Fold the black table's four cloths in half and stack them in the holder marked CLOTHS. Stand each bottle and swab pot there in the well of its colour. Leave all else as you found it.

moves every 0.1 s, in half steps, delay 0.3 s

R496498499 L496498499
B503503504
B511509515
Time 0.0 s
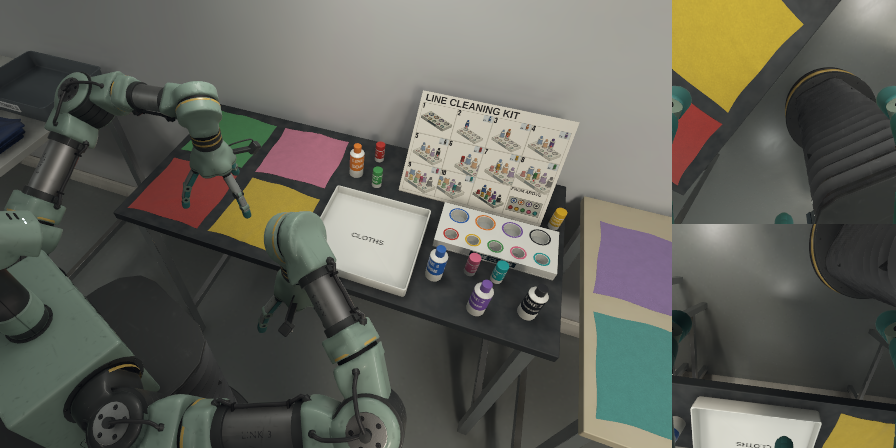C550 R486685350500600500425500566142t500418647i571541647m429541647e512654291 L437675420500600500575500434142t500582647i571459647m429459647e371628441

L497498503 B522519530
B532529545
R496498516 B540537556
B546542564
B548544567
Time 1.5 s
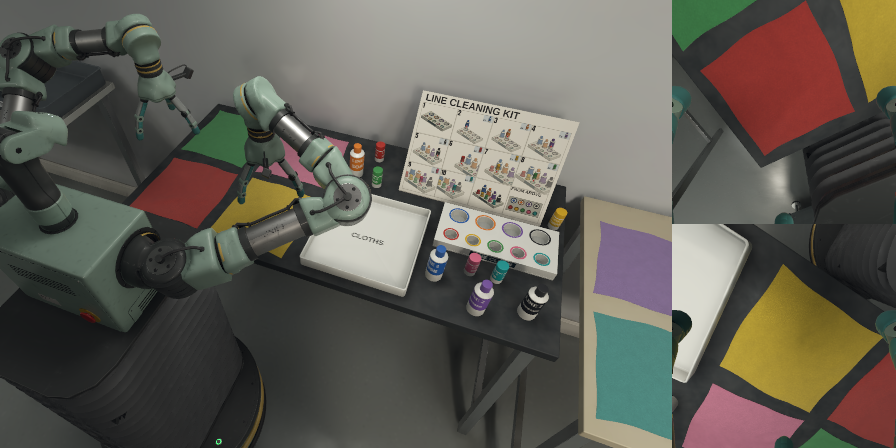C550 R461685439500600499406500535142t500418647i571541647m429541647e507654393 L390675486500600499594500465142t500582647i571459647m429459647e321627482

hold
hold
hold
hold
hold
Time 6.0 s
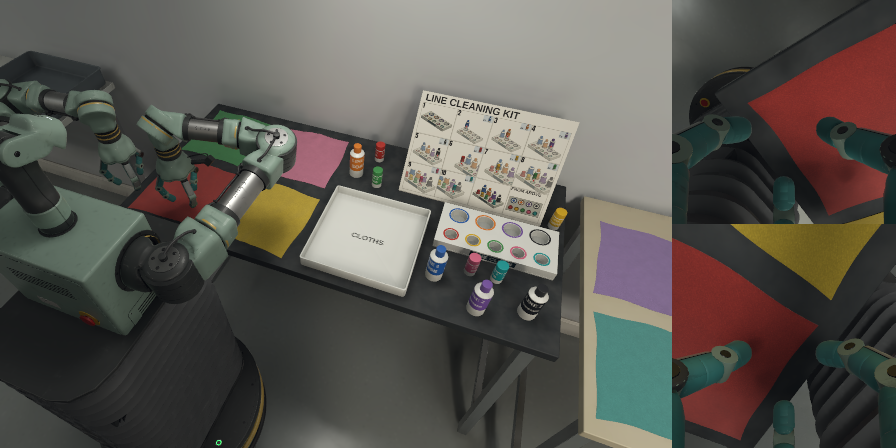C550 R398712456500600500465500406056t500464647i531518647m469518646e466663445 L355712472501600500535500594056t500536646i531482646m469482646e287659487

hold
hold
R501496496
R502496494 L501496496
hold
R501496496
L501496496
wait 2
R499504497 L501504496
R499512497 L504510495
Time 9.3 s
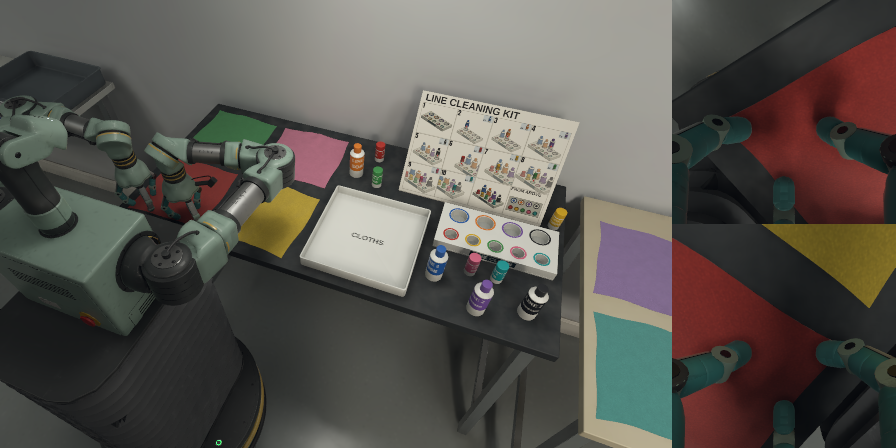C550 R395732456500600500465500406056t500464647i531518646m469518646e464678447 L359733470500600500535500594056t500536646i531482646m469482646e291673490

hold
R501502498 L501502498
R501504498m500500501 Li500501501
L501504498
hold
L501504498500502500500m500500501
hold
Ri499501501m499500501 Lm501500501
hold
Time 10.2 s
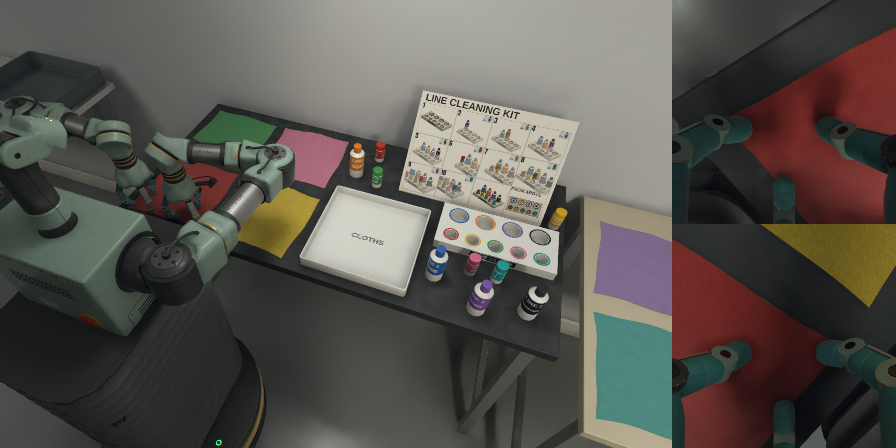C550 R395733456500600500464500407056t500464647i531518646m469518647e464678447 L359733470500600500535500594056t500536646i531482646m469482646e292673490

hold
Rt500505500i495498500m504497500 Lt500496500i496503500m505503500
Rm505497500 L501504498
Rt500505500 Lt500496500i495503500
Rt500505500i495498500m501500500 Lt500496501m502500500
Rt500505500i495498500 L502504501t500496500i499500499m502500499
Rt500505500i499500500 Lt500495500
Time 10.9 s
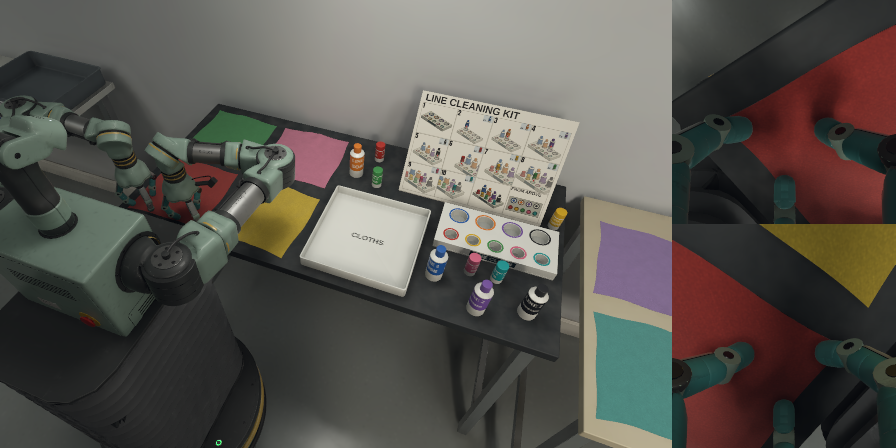C550 R395732456500600499464500407053t500467647i531517647m469518647e464678447 L359732470500600499536501593054t500533646i531483647m469483647e292673490

Rt500505500 Lt500494500i499500500
Rt500505500 Li500499500m501500500
Rt500505500 Lt500495500
Rt500505500 Lt500494499
Rt500505500 Lt500494498i494505499m506504499
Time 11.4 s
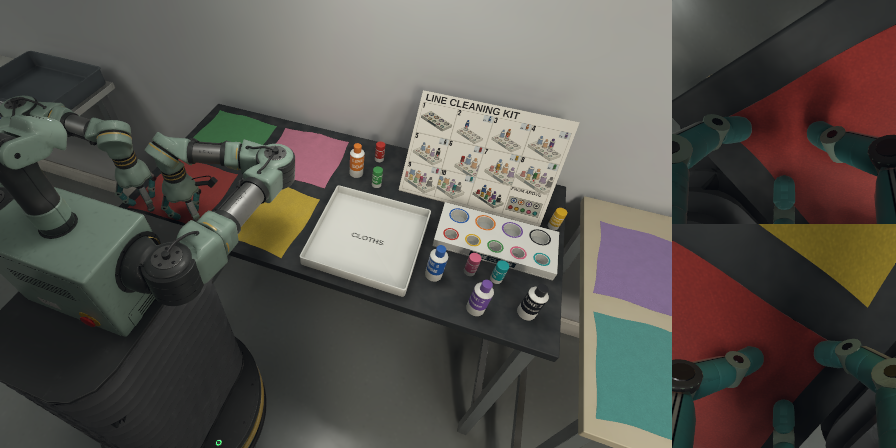C550 R395732456500600499464499407048t500474647i530517647m469518647e464678447 L359733470500600499536501593051t500528647i531482646m469482647e292673490

Rt500505500 Lt500484493i480513493m520512492
Rt500505500 Lt500476487i468519484m532519483
Rt500505500 Lt500476487i468519482m533519481
Rt500505500i499500500 Lt500483491i479512487m521512487
Rt500505500 Lt500511509i511494511m489494511
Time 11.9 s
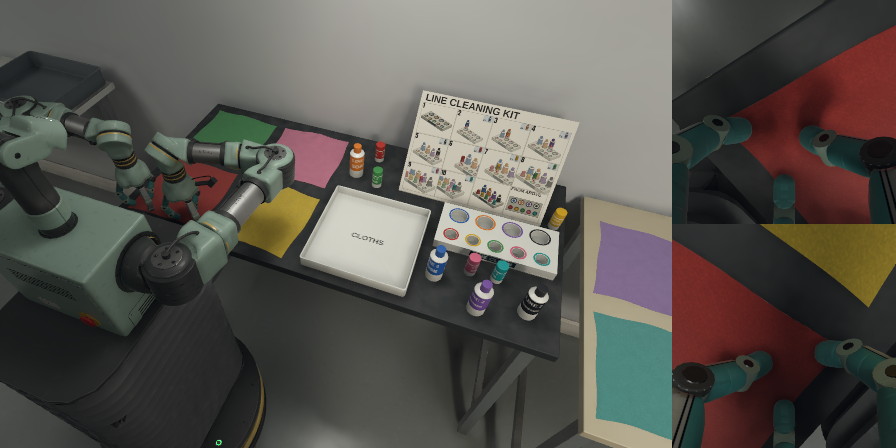C550 R395732456500600499464499407043t500482647i531517647m469518647e464678447 L359733470500600500536500593039t500520645i527484645m474485646e292673490

Rt500505500 Lt500511509m490494511
Rt500502499i498498499m502498499 Lt500507507i509495509m491496509
R501498498t500513493i483490494m517489494 Lt500495503i501500503m499500503
Rt500522486i471483486m529482486 Lt500490501m501501501
Rt500526483i467481481m533480481 Lt500489501i498502501m503502501
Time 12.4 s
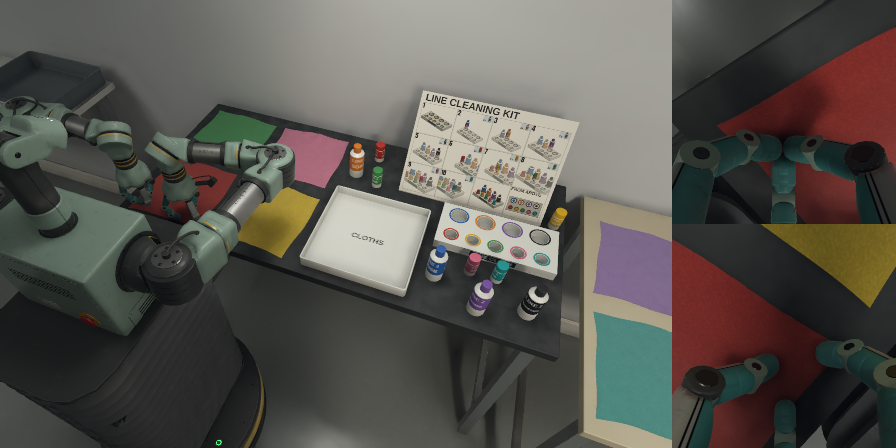C550 R395732457500600500464500407040t500487647i531518647m470519647e464678447 L359733470500600500536500593010t500511644i512493644m488493644e292673490

Rt500518489i477486486m523486486 Lt500497499i496502500m504502500
Ri484490491m516490491 Lt500499499i496502500m504502500
Rt500512493 Li495503500m504503500
Li496503500m504503500
Rt500491507i507504507m493504507 Li495503500m505503500
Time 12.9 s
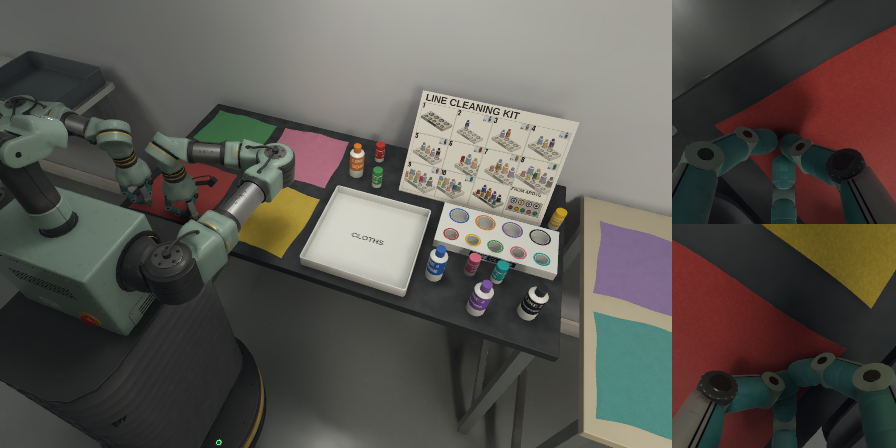C550 R395733457500600500464500407002t500504638i510506639m490506639e464678447 L359732471501600500536499593005t500505648i512493647m489494647e292673490

Li495503499m505503499
Ri506504505m494503505 Li495503499m501500499
Ri500501502m500500502 Li494503499
Ri497499500m503498500 Li493503499
Rt500504500i497498500 Lt500489494i487507492m515507492
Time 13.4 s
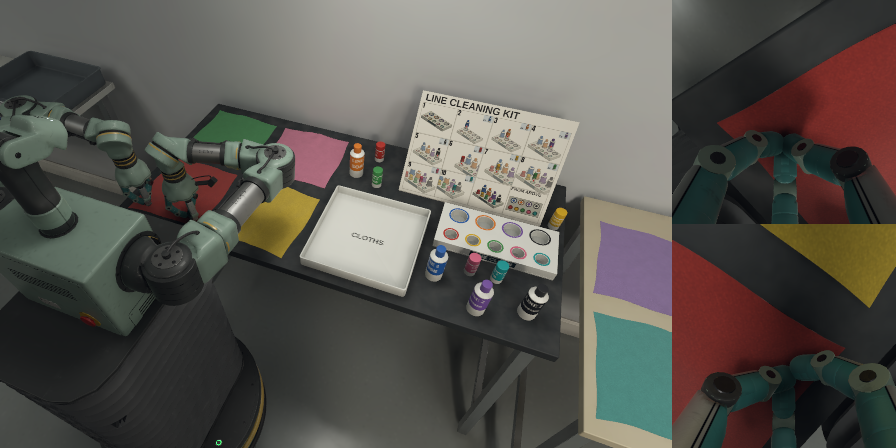C550 R395732457500600500464500407006t500499644i514508645m486508645e464678447 L359732470501600500536500593000t500507647i508496647m492497647e292673490

Ri496498500m504498500 Lt500479487i476513480m526515481
Rt500500501i497498500m503498500 Lt500472480i469517470m533519471
R503494499t500482500i504502500m495503500 L503500499t500482487i476513479m523514480
R503488499t500472502i514507500m486508500 L503494499t500510498i504498496m496498497
R504482500t500467500i522512499m478513499 L502486501t500536501i531482501m469482501
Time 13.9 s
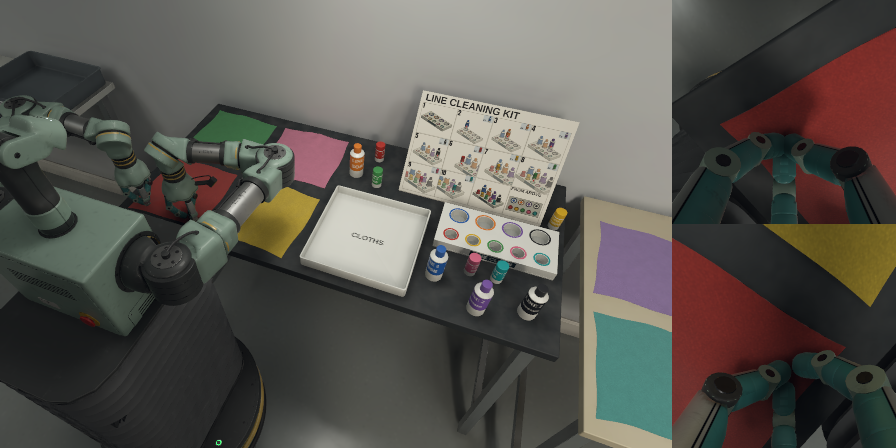C550 R395732457500600500464500407005t500498646i513508647m487508647e464678447 L358732470500600500536500593000t500506647i506497647m494497646e291673490

R504476500t500471500i524514500m476514500 L501478503t500541501i537478501m463478502
R506476500t500476499i521512500m479512500 L499474504m466480502
R507476503 L500476506t500517499
R511478504500498500500i507504500m493504500 L499478508500502500500i507496499
R514480508500494500500 L499480513499506502500
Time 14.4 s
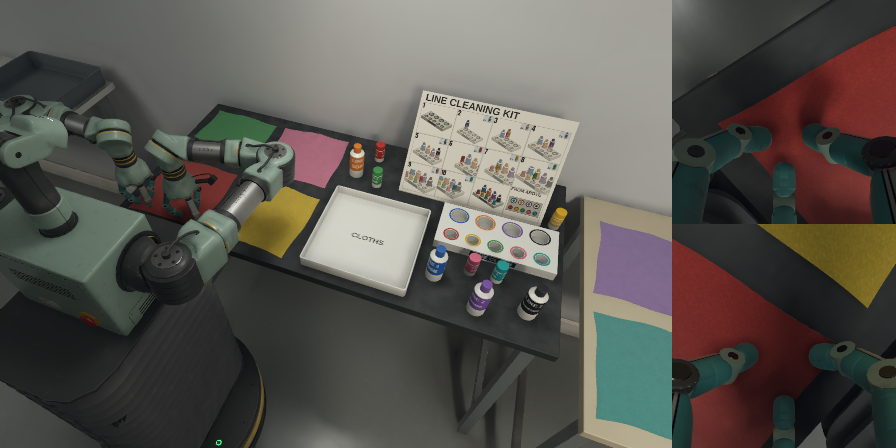C550 R396730457500600500464500407054t500465648i530517646m470518647e464676447 L359731471500600500536500593045t500533648i525486647m475485647e291672490

R515484510500488500500 L498484516499512502500
R517488511498484499500 L497488518501516503500
R521492512499482497500 L498492523501518503500
R522494515499482497500 L497492525501518503500
R524494516499480497500 L496494526501518503500
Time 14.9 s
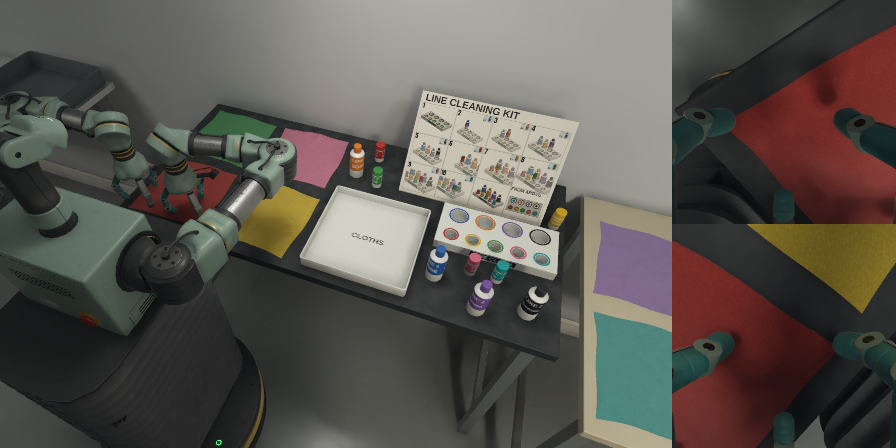C550 R397727458500600500467500406083t500450647i543525647m457525647e466673446 L358728473500600499538501592084t500550647i543475646m456475646e291669489

R524494516499480497500 L496496526501520503500
R526494516499480497500 L498496527501520503500
R526496516499480497500 L498496527500520504500
R525496518499480497500 L498496527500520504500
R525496518498480499500 L498496527500522504500
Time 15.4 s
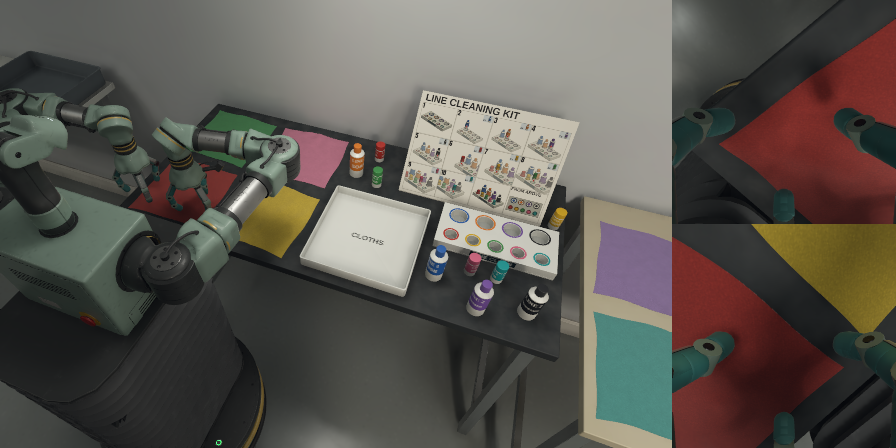C550 R401726461502600499477499403084t500450647i543525647m457525647e468670444 L358727477498600500548501588084t500550647i543475646m456475646e289667489

R525496518498480499500 L497496529501522503500
R526496516501480498500 L496494528501520503500
R526496516501478498500 L496494528501520503500
R526494516501480498500 L496496526501520503500
R524494516499480497500 L497496525499520502500
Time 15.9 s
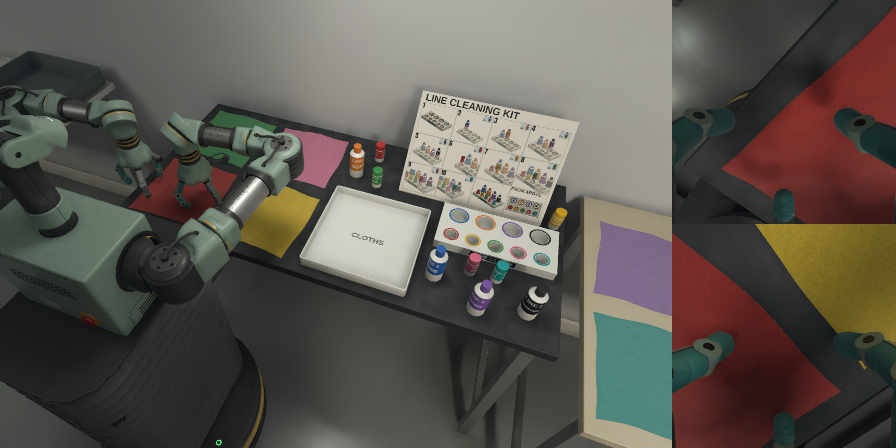C550 R406725466503600498492498400084t500450647i543525647m457525647e470667443 L357727484496600500561502579084t500550647i543475646m456475646e290665489

R524496516499482497500 L499496525499518502500
R520498514499482497500 L498498523501518503500
R518500513499482497500 L498502521501518503500
R515504510498484499500 L499504515501516503500
R512508507 L499508513
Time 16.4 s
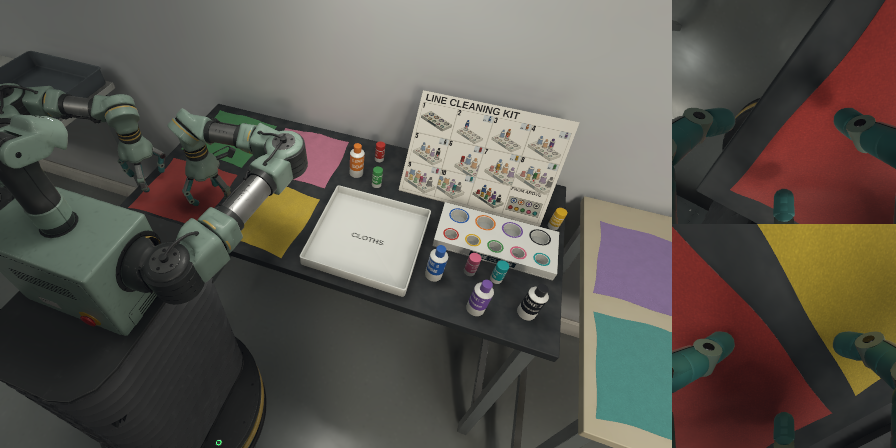C550 R411725469505600498506498400084t500450647i543525647m457525647e472664441 L356726489495600501571503570084t500550647i543475646m456475646e289663488

R509512504500494500500 L499510508499506502500
R507514503 L500514506
R504516500 L499516502
R503518499 L500516500
R501514498 L501512498
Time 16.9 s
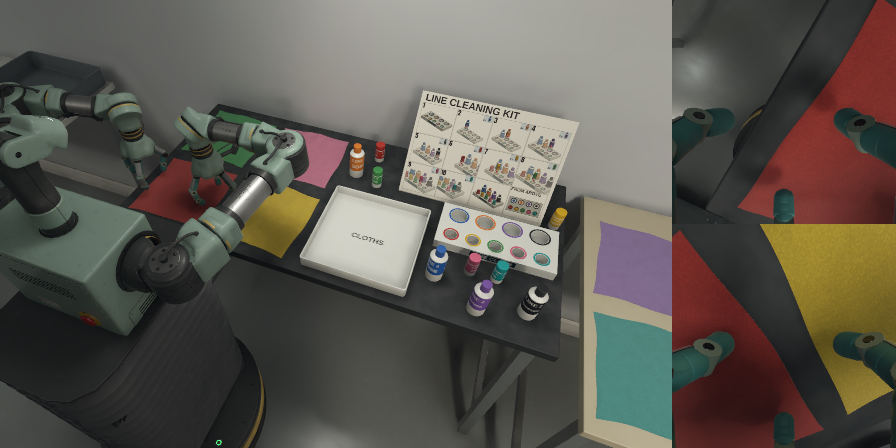C550 R414726472506600497515496401084t500450647i543525647m457525647e473664441 L356727493493600501577504564084t500550647i543475646m456475646e290662488

hold
hold
hold
R501498496
hold
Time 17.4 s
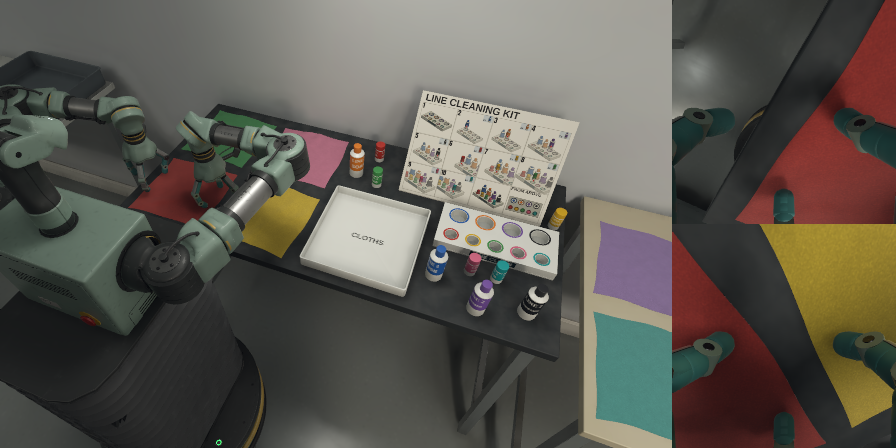C550 R415729472506600498516497401084t500450647i543525647m457525647e473666441 L355731494493600501577505563084t500550647i543475646m456475646e290664489

hold
R501500498 L501500498
R501504498 L501502498503500499500
R501508498 L500504500
R501510498 L502504501
R501510498500498500500 L502504501
R501510498 L502504501
R501508498 L502504501503500499500
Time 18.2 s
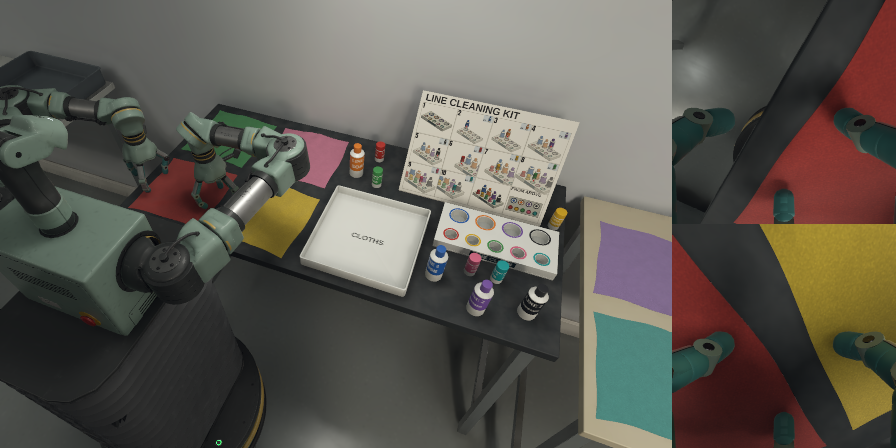C550 R415730472506600498516497401084t500450647i543525647m457525647e473666441 L356731494493600502577504563084t500550647i543475646m456475646e290665489

hold
hold
Lm501501501
Rt500500499
R501500498501500498500
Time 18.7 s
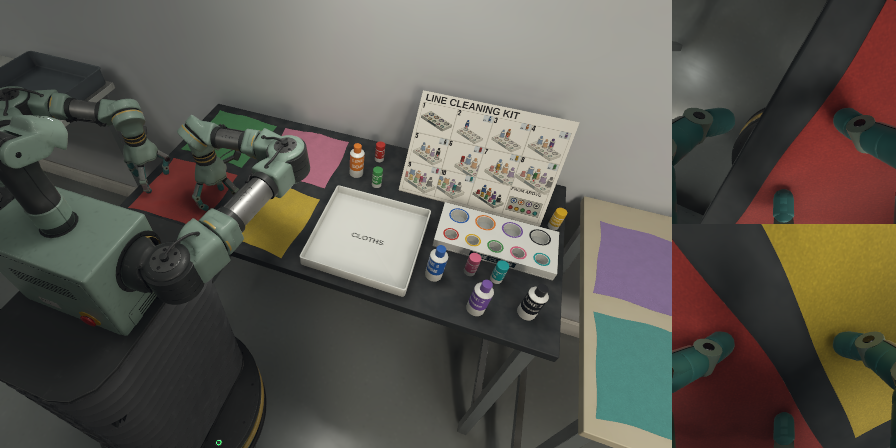C550 R415732472506600497516496401084t500450647i543525647m457525647e473667441 L356732494494600502577503563084t500550647i543475646m456474646e290665489

Rt500502499i498499500m501499500 Lt500498500i498501500m502502500
Rt500503500i497498500m503498500 L501500498i497502500m503502500
R498500499t500506500i492496499m508495499 L503500497t500494500i492504500m507505500
Rt500506500i492496499m509495499 Lt500494499i492504499m509506499
Rt500500501i500501500m502499500 Lt500494499i493504499
Lt500495500
Rt500497500m497501501 Li498501500m505503500
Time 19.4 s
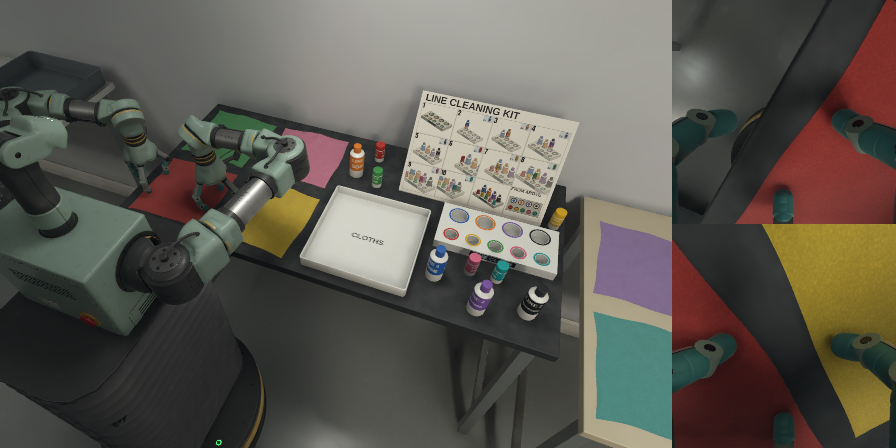C550 R415732472506600497516496401079t500453646i540523647m458525646e473667441 L356732494494600502577503563080t500548647i540477646m457474646e290665489

Rm497501501
Ri501500500
Rm497502501
Rt500501500i499499500m499500501 Lt500499500m503502500
Rt500503500i497498500m502498500 Li501500500m502502500
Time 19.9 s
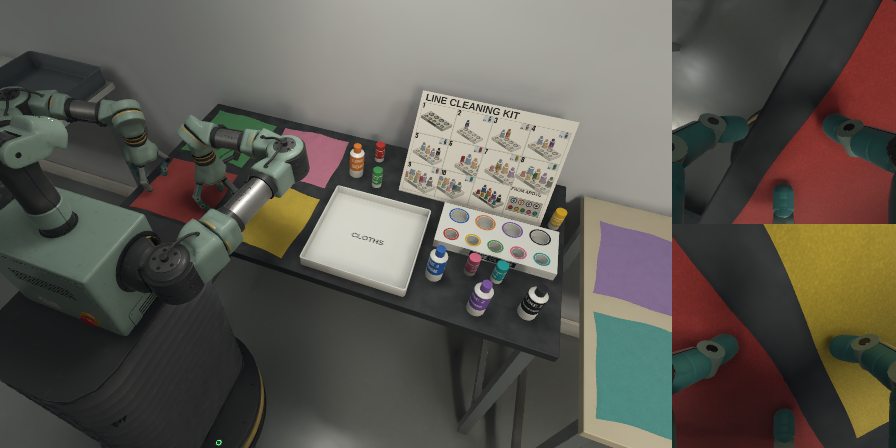C550 R414732472507600498516497401076t500452646i540524647m461523646e473667441 L356732494494600503577503563066t500541646i533481646m463478646e290666489

R498500499t500506499i492495499m507495499 L501500498t500501500i503499501m501501501
Rt500506499i492495499m508495499 Lt500503500i504498501m500500501
R498500499t500506500i493496499m509495499 Li504497500m499500500
Rt500499501i503502501m498501501 L503500499i503498500m499500500
Ri506503501m495503501
Ri506503501m493504502
Rt500497500m493504501 Lt500501500m499501501
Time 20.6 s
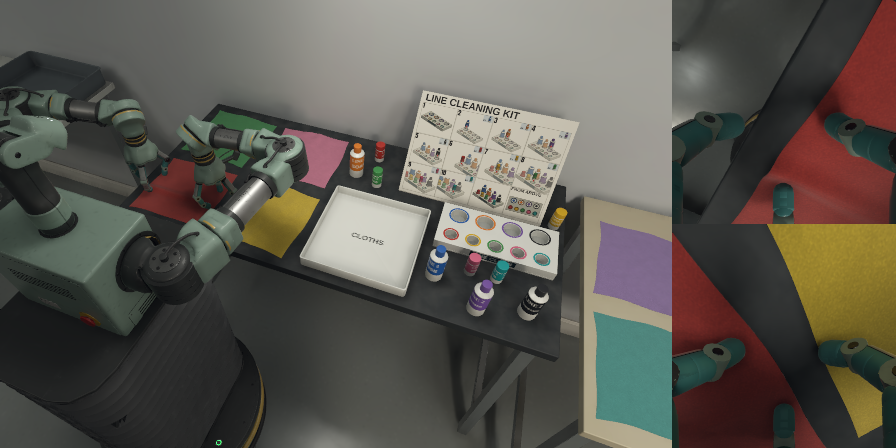C550 R414732472507600497516496401061t500460646i532519646m467519646e472668442 L356732494494600503577503563070t500543646i537479646m462478646e290666489

Rt500501500i498499500m496502501 Lt500499500i499501500m500502501
Rt500504500i495497499m503498500 Lt500498500i497502500m502503500
R497500497t500507499i491495498m507495499 L503500497t500494499i492504499m507505499
Rt500506499m507495499 Lt500494499i492504499m507506499
Ri496498499m506496499 Lt500494499i493504499m508506499
Rt500502500i499499501m503498500 Li497502500
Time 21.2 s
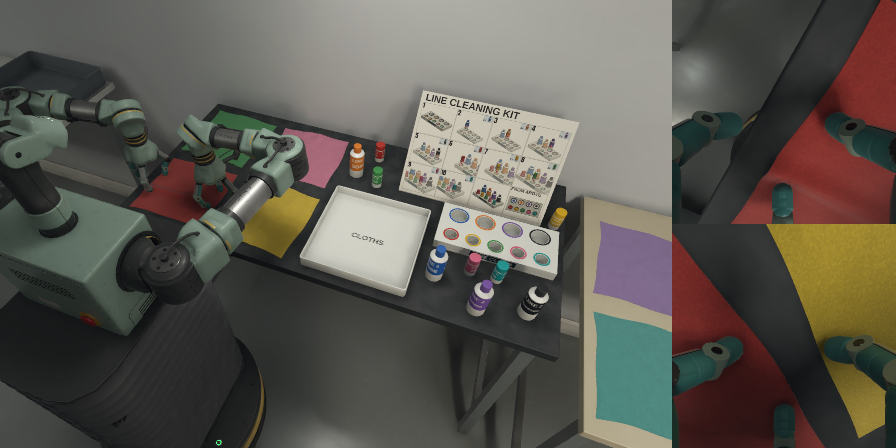C550 R414732472507600498516497401066t500458647i536521647m466520646e472667442 L357732494494600503578503563070t500543646i537479646m463477646e290665489

Ri500500501 Lt500498500m504503500
Rm501500501
Ri500501500 Lt500499501i501500501
Rm501499500 Lm502502500
R500500500t500504500i496498499m506497499 L503500499t500496500i496502499m506504499
R496502500t500505499i495497499m507496498 L505500498t500495499i494503498m508505499
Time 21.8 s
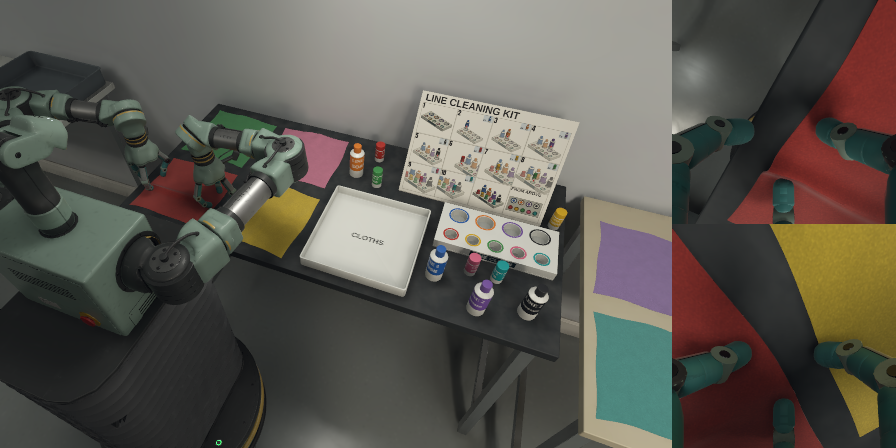C550 R414732472507600498516497401053t500464646i530517646m471517646e472668442 L357732494494600503577503563055t500535646i529483646m468481646e291666489

Lt500495499i494503498
Rt500503500i497498500m505497499 L503500497
Ri499499500m502499500 Li500501501m503502500
Rt500500501i501500501m500500501 Li501500501m501500500
Lt500500501m500500501
Li501499501
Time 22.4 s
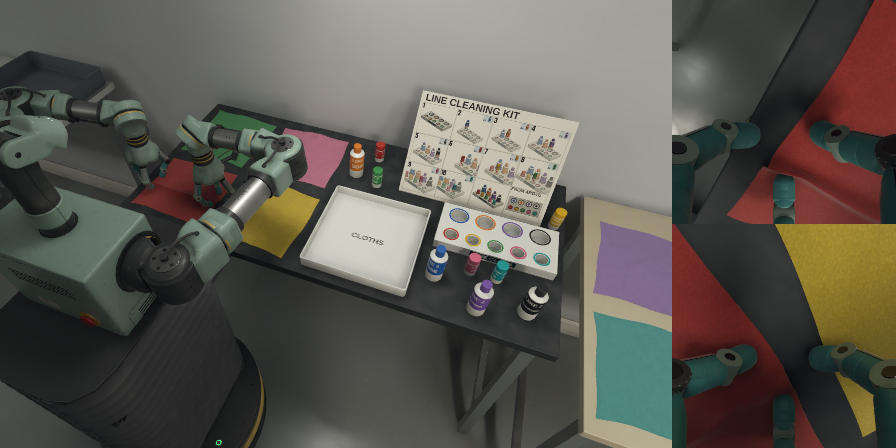C550 R413733473507600498516497401043t500469645i525515645m476514645e471668442 L357733494494600503577503563044t500530645i524486645m473485645e291666489

hold
L501500496t500499500i499500500m501500500
R498500499i501501501m498501501 L503500497i499500500
Rt500499501m497502501
Ri501501501
Rm496502501 Lt500501501m500500501
Rt500498501m495502502 Li501500501m499500501
Rm495502502
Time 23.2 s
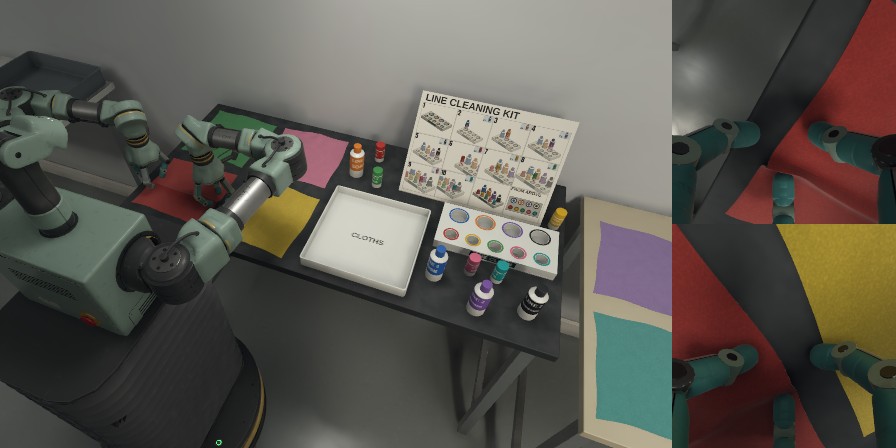C550 R413732473507600498516497401044t500470646i527516647m476514646e471668442 L358733494494600503577503563043t500529646i525485646m475485645e292666489

Rt500497501m495503502
R499502497t500500501i498498500m497501502 Lt500499500i499501500m500501501
R497502501t500502500i496498499m501499500 L503500499t500496499i494503498m505504499
R498502506t500506498i492495497m506496498 L507500503t500495498i493504497m506505498
R498502506t500506498i492495497m507495498 Lt500495498i493504497m506504498
Rm506495498 L506500502t500496499m505503499
Rt500503499 Lt500498500i498501500m502501500
R501500498t500502500m502498500 Lt500500501i500500501m500500501
Rt500501501i501501501m500500501 Li501499502
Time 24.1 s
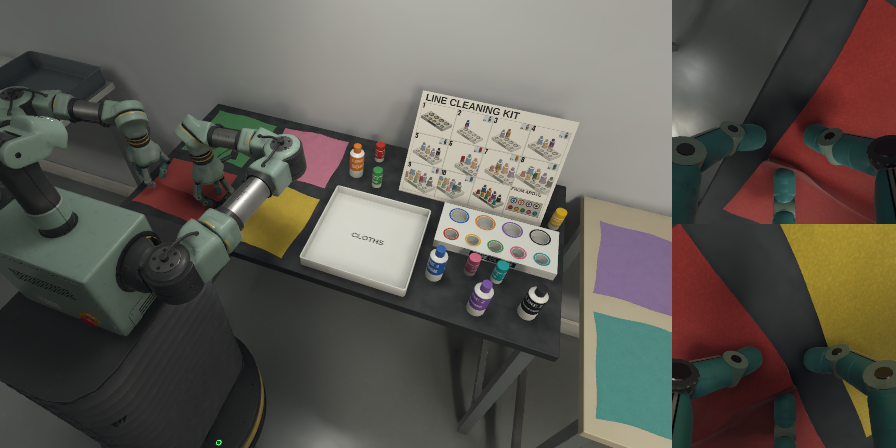C550 R413733474507600498516497401034t500474645i521512645m478513645e471668443 L359733494494600503577503563032t500525645i520488644m479488645e292666490

Rt500500501i502501501m499501501 Li502499501m499499501
L501498498
R500500500t500503499i497498499m503498499 L503498499t500497500i497502499m503502499
R499500504i496498499 L506498502i496503499m504502499
Rt500503499 L507498503
R499500502t500503500m503498500 Lt500497499i496502499m503502499
Ri498499500m502499500 Lt500498500i499500500m501501500
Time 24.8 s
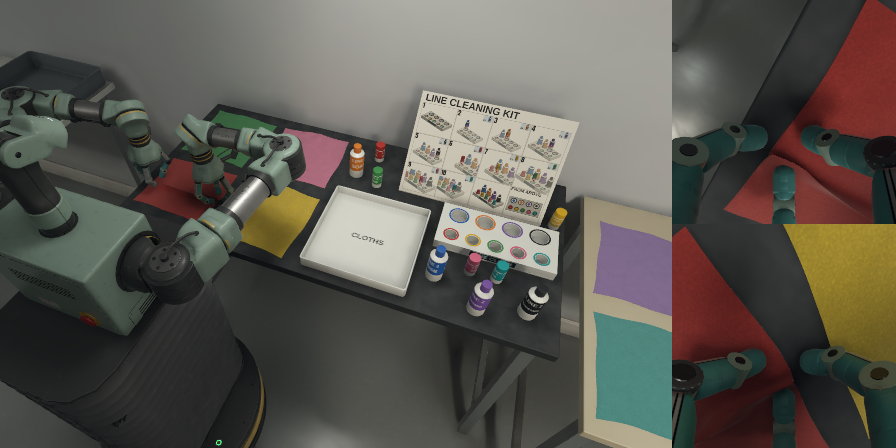C550 R413733474507600498516497401029t500476645i520511645m481511645e470668443 L359733494494600503577503563029t500523645i520489645m481489645e293666490

Rt500502500m502499500 Lt500500501m500500501
L501498498t500501501i502499501m499499501
Ri500500501m500500501
Rt500500501i501501501m499501501
R500500500t500502500i498499500m502499500 L503500499t500498499i497502499m503502499
R499500504t500503500m503499499 L506500502t500497499i496502499m504502499
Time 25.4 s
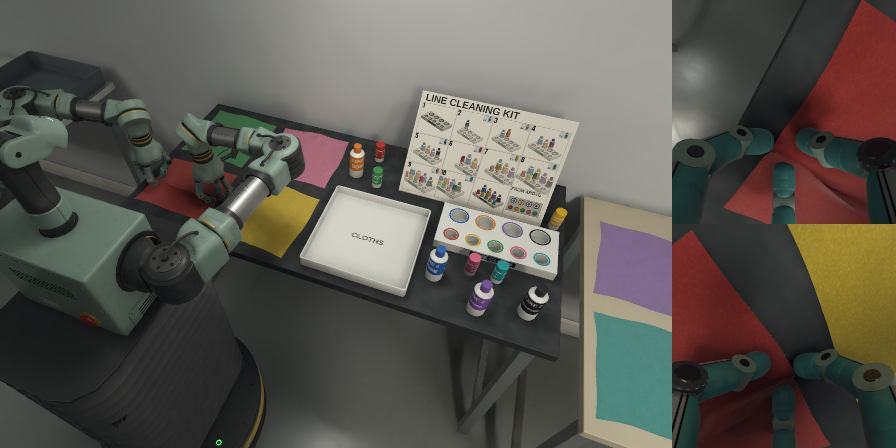C550 R412733475507600498516497401020t500480645i515508644m485509644e470668443 L360733495494600503577503563022t500519645i516491645m484491645e294666490

R500500504t500504499i497498499m503498499
Ri497498499m503498499 L506498502m503502499
Lt500498500i498501499
Rt500502500 Lm503503499
R501498498m502499500
L501498498i499501500
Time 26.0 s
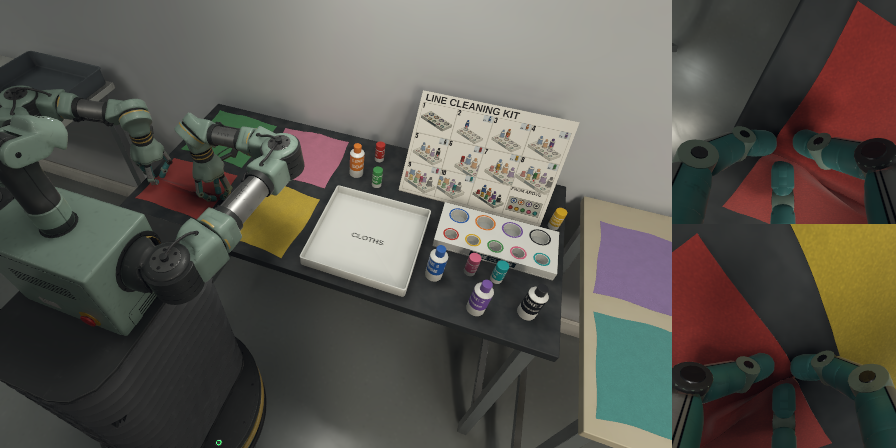C550 R412733476507600498516497401015t500483645i513507644m487507644e469668443 L360733495494600503577503563017t500516644i513492644m486491645e294666490

Ri501501501m500500501 Li500500501m500501500
Rt500500501m499501501 Lt500501501i501499502m499499501
Rt500499501i502501502 Lt500502501i502499501m498499501
Ri502501501m498501501 Li502499501
Lm498499501
R501500498t500503499i497498499m502499499 Lt500499500i497501499m502501500
R500500500t500506498i493496497m507496497 L504498501t500496498i493504497m506504497
R499500504 L506498502t500495498m507504497
R500500504t500505498i494497497 L507498503
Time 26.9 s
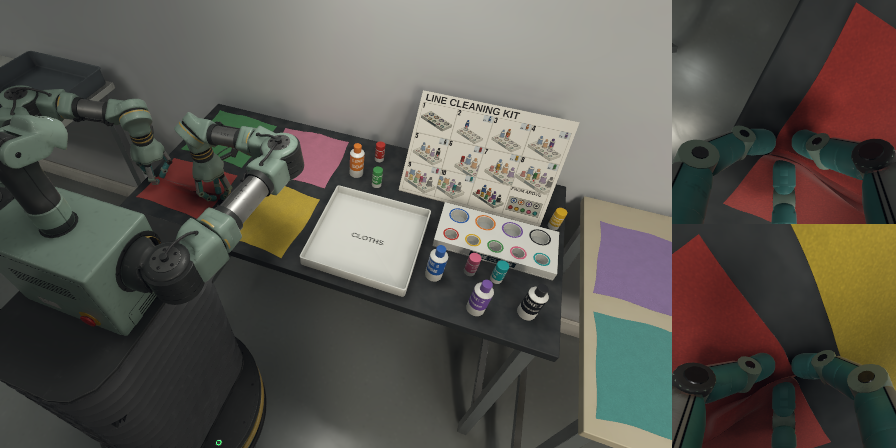C550 R412733476507600498516497401015t500483645i514508645m487507645e469667443 L360733496494600503577503563016t500516645i514492645m486492645e294666490

R500500506t500504499i496498498m506496497 L507498503
R500500506 L507498503t500498500i496502499
R500500506 L507498503
R502500507 L506498502m504502498
Ri496498498 L506498502t500497499i496502498m505502498
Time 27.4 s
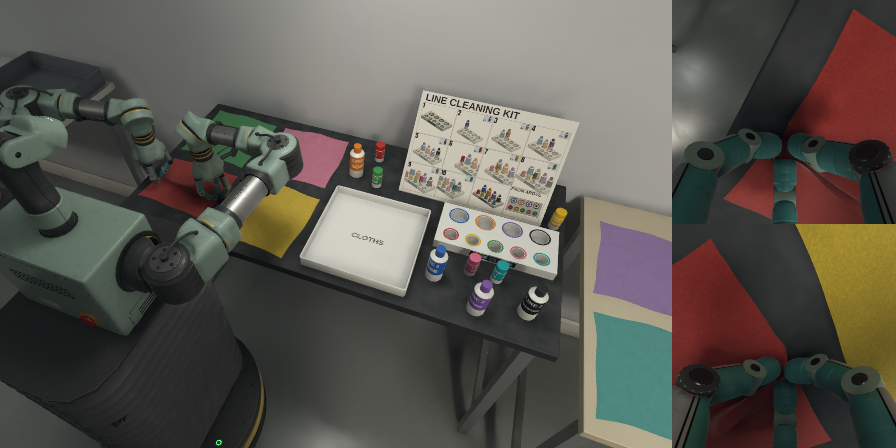C550 R412733477507600498516496401005t500488644i508505643m491507644e469668444 L361733496494600503577503563007t500512644i510495643m490495643e295666491

Rt500502499
L503498499
R502500501 Li495502498
hold
hold
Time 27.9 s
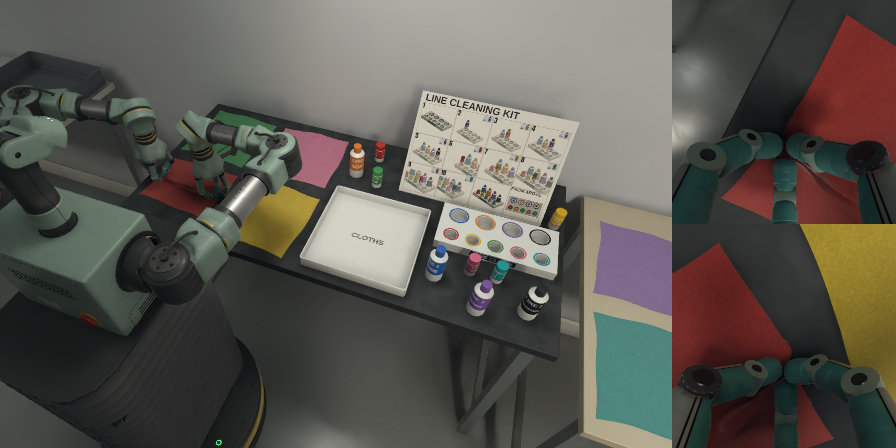C550 R412733478507600497516496401004t500489644i508504643m491507644e468667444 L362733497494600503577503563006t500511644i509495644m490495644e296666491

Lm506502498
Lt500497499
hold
Li495503497
Lm506503497
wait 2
Rt500508496i489494493m513491492 Lt500491495i487507492m514507492
Rt500517490i479488484m522485482 Lt500482490i477512483m524513483
Rt500520487i475486480m526483478 Lt500479486i473515478m528515478
Lt500480487
Rt500519487i476486480 Lm530514478
Rm520483481 Lt500481487
Rt500520487m518484483
hold
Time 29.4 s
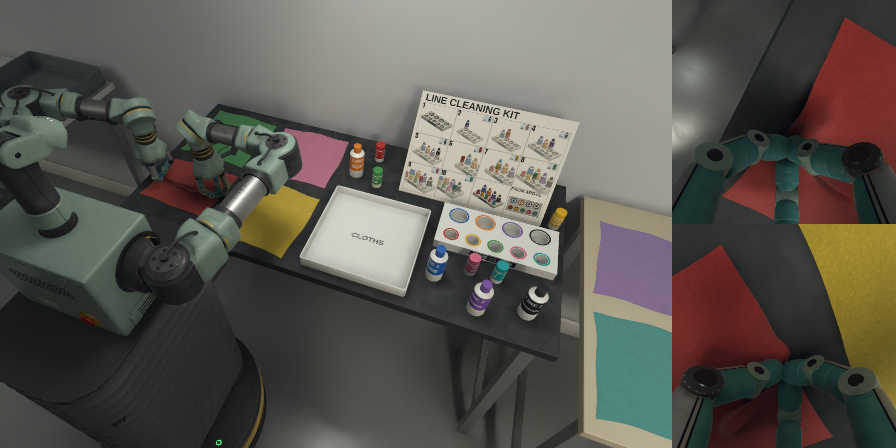C550 R412733478507600498516496401000t500491643i506503642m499506641e468667444 L362733497494600503577503563001t500508643i506500642m489496644e296666491

hold
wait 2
R501494498 L501494498
R501488498 L501488498
R499482497 L501480498
R499476497 L501474498m530514477
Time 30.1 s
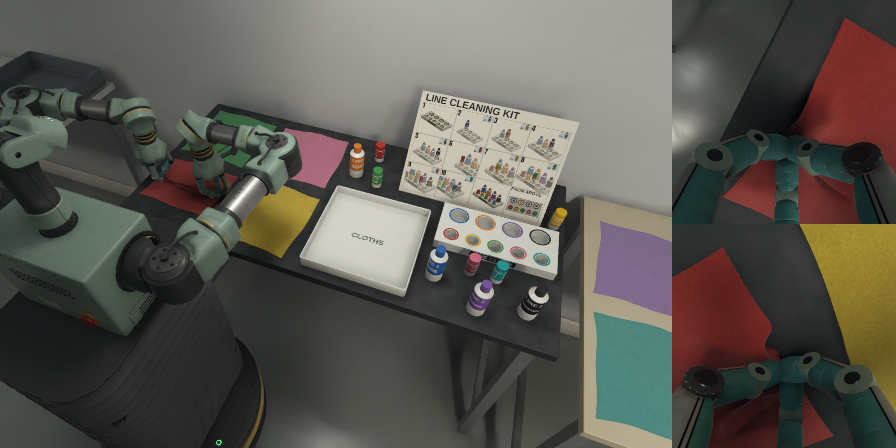C550 R412733478507600498516497401000t500492643i507499642m500506640e468667444 L362733497494600503577503563001t500508643i506500642m489496644e296666491

R499472497 L501470496
R499468497 L501468496
R501468498 L501468496
R501468498 L501470496
R501470498 L501470498
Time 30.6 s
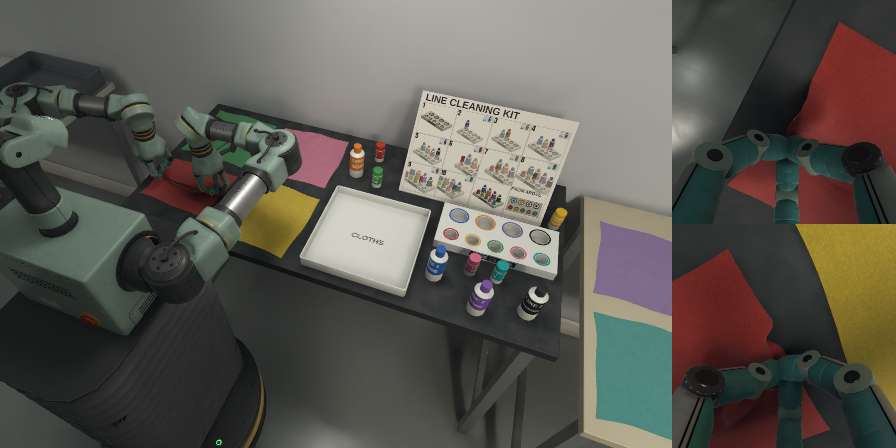C550 R412730478507600498516497401000t500492643i508498642m501505639e468665444 L362729497494600503577503563001t500508643i506500642m489496644e296664491

R501470498m516485485 L501472498
R499474497t500496504i501508505m490500508 L501474496
R499478497t500497504i500507505m491500508 L501476496
R499484497t500499503i499506504m493499506
Rt500503500i496502501m501497501
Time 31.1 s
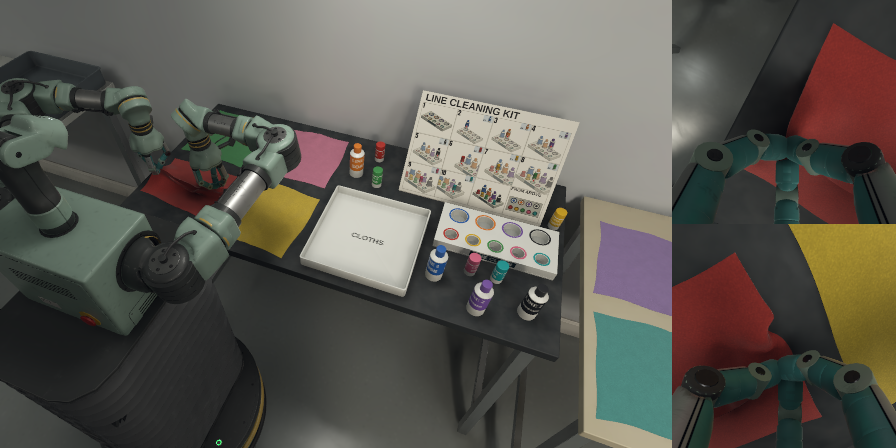C550 R412724478507600498516497401000t500492643i508498642m501505640e468662444 L362724497494600503577503563001t500508643i506500642m489496644e296660490

Rt500505500i495498500
Rt500505500 L501496498
R501498496i497499499
Rt500505497i493497496m507496496
Rt500505497i493496496m508495496
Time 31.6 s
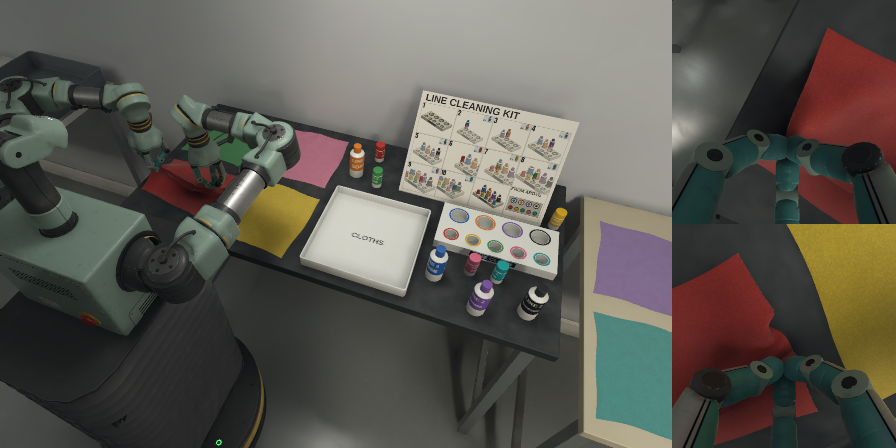C550 R411722478507600498516497401000t500491647i507504647m493504647e467660443 L362722497494600503577503563001t500508643i506500642m489496644e296659490

R501498498
hold
hold
hold
hold
hold
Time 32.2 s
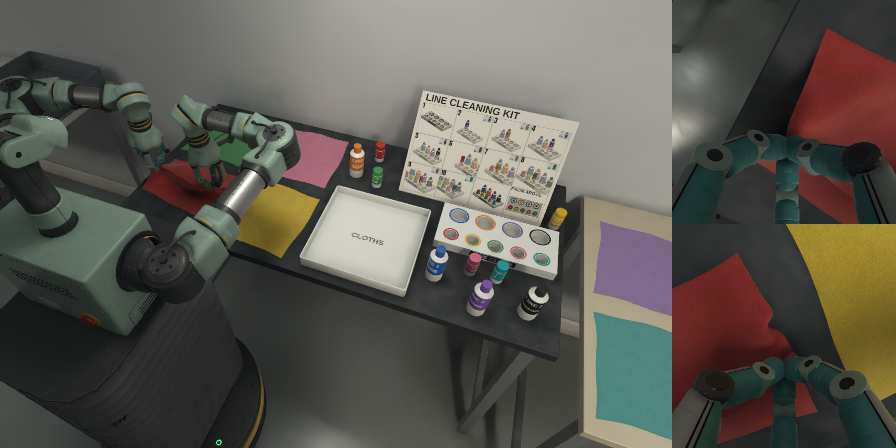C550 R411722478507600498516497401000t500492647i507503647m494504648e468660443 L362722497494600503577503563001t500508643i506500642m489496644e296659490

R499500497t500503498i495497497m505497497
R497502497t500494500i503502499m497502499
R495506496t500485499i514508499m486508499
R495510496t500485499i517511499m482510499
R495512496t500485500i515509500
R495514496
R497514497
R498516495
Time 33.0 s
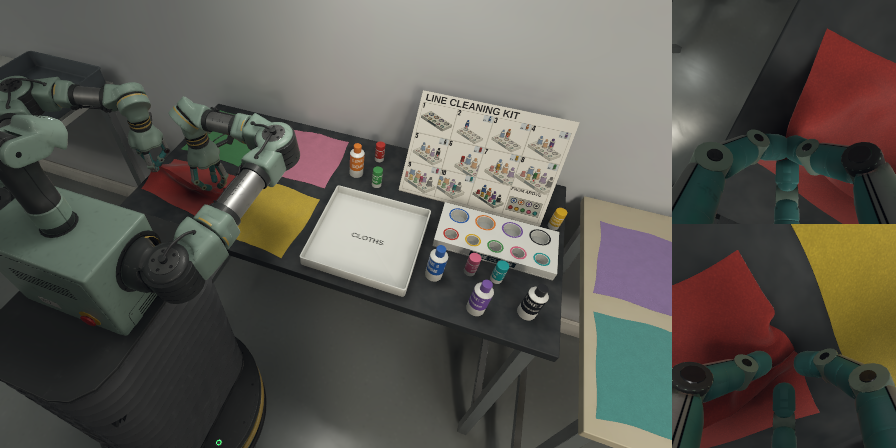C550 R411723478507600498516497401026t500479646i518510646m482510646e467660444 L362722497494600503577503563001t500508643i506500642m489496644e296659490

R500516496
R501518496
R501518498
R501518498
R501516498
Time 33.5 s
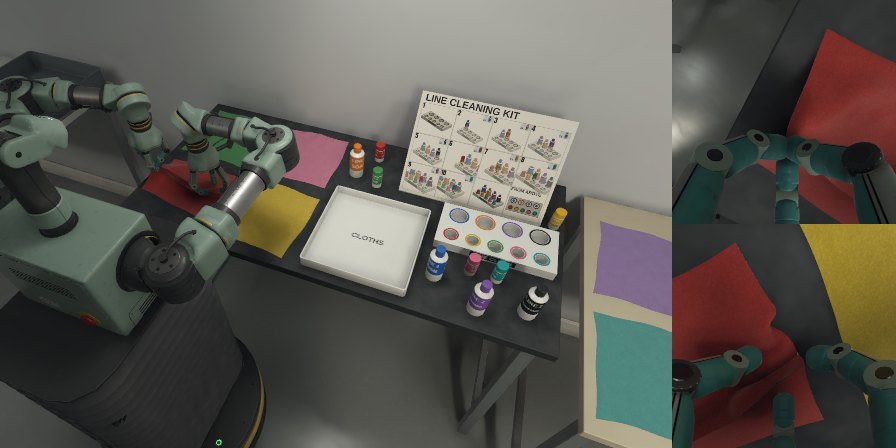C550 R410726478507600498516497401039t500472647i524514646m476514646e467663444 L362722497494600503577503563001t500508643i506500642m489496644e296659490

R501516498
R501514498
R501514498
R501512498
R501510496
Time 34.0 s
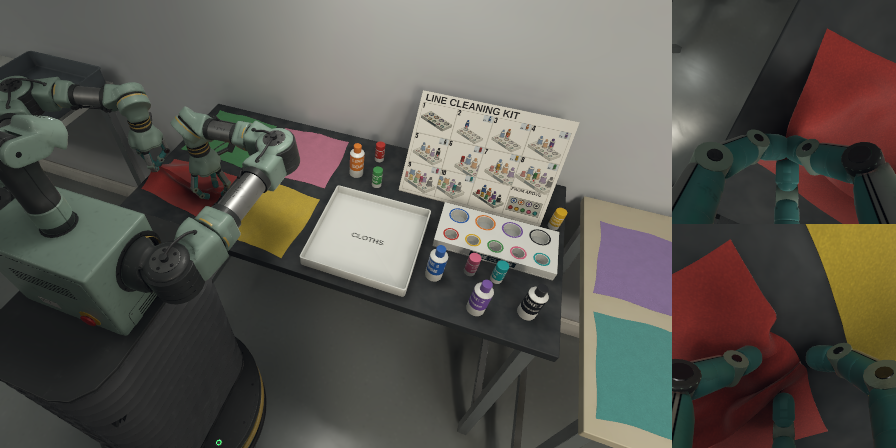C550 R410730478507600498516496401039t500472647i524514646m476514646e467665445 L362722497494600503577503563001t500508643i506500642m489496644e296659490

hold
hold
hold
R500502500t500502500i498499500m501500500
R500502504t500505498i494497498m505498498
Rt500506498i493496497m507497498
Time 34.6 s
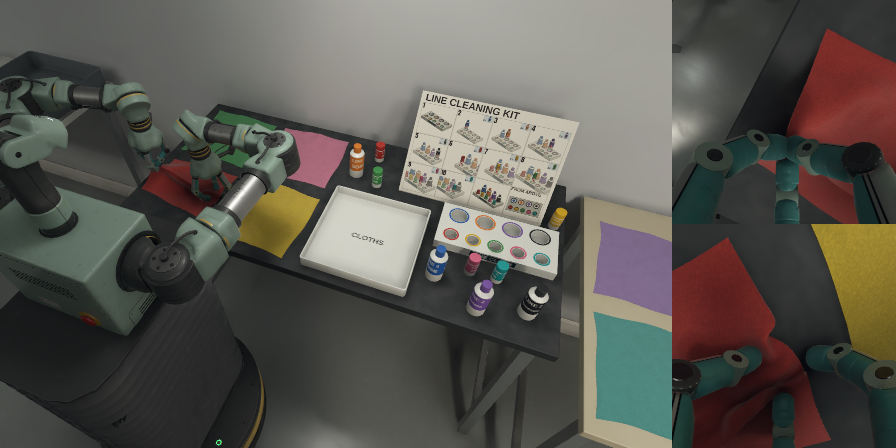C550 R410732478507600498516497401039t500472647i524514646m476513646e467667445 L362722497494600503577503563001t500508643i506500642m489496644e296659490

Rt500505498i494496498m507496498
hold
R501498498t500502500i498499500
Rt500502500i498499500m503498500
Rt500502500
hold
